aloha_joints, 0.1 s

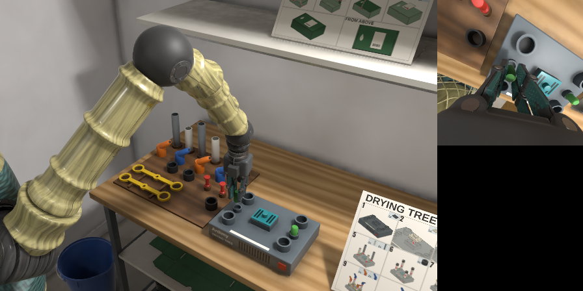R joints 148 22 -2 108 -28 -41 -3, 694 -392 137, 0 0 -100, 18 -98 0, 18. Torso joints 595. Camera -210 -932 988, 70 47 -54, 56 -83 0
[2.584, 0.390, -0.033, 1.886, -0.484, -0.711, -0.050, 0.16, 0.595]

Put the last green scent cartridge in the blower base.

[2.563, 0.389, -0.041, 1.887, -0.491, -0.685, -0.051, 0.08, 0.595]
